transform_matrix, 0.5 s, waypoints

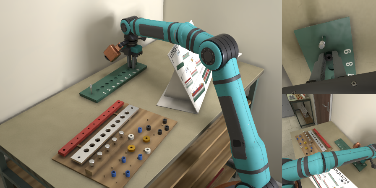R 876 -174 33, 0 0 -100, -100 -6 0, 17. Base. Camera -143 1001 878, 53 -65 -55, -78 -63 0
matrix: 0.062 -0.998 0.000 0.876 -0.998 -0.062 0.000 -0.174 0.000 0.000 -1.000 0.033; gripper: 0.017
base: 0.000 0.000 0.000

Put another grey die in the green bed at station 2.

matrix: 0.062 -0.998 0.001 0.877 -0.998 -0.062 0.000 -0.174 0.000 -0.001 -1.000 0.033; gripper: 0.030
